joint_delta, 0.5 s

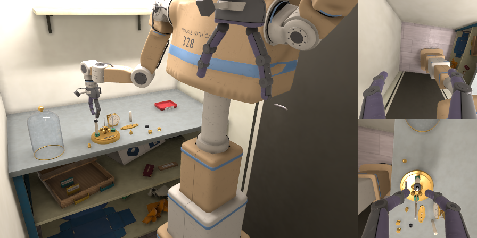R joints 7 14 47 82 29 -99 15, 226 -588 945, 0 0 -100, -3 -100 0, 31, tips 0 -24 146, 0 24 146. L joints 149 37 -123 109 -84 44 -119, 332 308 1368, 0 0 -100, 0 -100 0, 126, tips 0 75 146, 0 -74 147. Torso joints 733. Base. Camera 706 600 1507, -59 -68 -43, -76 64 4

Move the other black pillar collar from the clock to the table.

R521487527439488564485501t500499500i500500500 B500500500
